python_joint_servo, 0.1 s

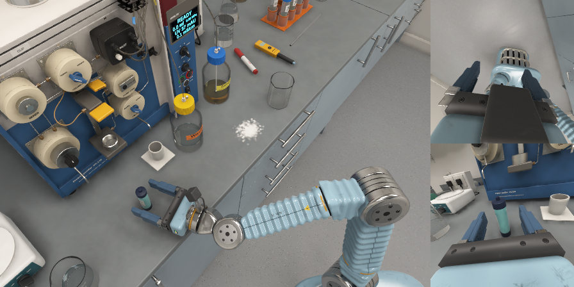R joints 54 -3 53 114 -134 38 -58, 592 -387 916, 89 -46 -6, -46 -89 -1, 70. L joints -30 12 -7 60 -19 115 16, 425 203 954, 0 0 -100, 0 -100 0, 94. Torso joints 250. Camera 448 -49 1635, -4 -56 -83, -100 7 0
right.servo_j([0.946, -0.051, 0.932, 1.997, -2.332, 0.655, -1.004])
right.gripper.move(0.070)
left.servo_j([-0.525, 0.217, -0.127, 1.045, -0.325, 2.001, 0.280])
left.gripper.move(0.094)
torso.move(0.250)

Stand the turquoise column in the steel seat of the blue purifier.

right.servo_j([0.935, 0.015, 0.941, 1.953, -2.339, 0.678, -1.050])
left.servo_j([-0.526, 0.217, -0.127, 1.044, -0.325, 2.002, 0.280])
